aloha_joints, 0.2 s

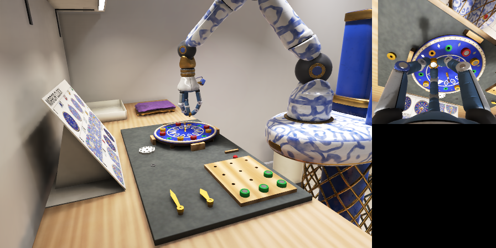R joints 33 29 -9 105 7 47 -132, 406 -291 920, 0 1 -100, 6 100 1, 15, tips 0 -17 146, 13 8 146, -12 7 146. Torso joints 532. Base. Camera 741 656 1176, -30 -91 -29, -94 33 -4
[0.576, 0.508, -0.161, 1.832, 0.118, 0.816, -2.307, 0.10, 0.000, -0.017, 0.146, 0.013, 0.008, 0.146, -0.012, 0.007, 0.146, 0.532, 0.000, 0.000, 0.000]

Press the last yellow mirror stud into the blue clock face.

[0.585, 0.538, -0.157, 1.830, 0.121, 0.780, -2.314, 0.00, 0.000, 0.002, 0.137, -0.009, -0.005, 0.131, 0.008, -0.006, 0.133, 0.532, 0.000, 0.000, 0.000]
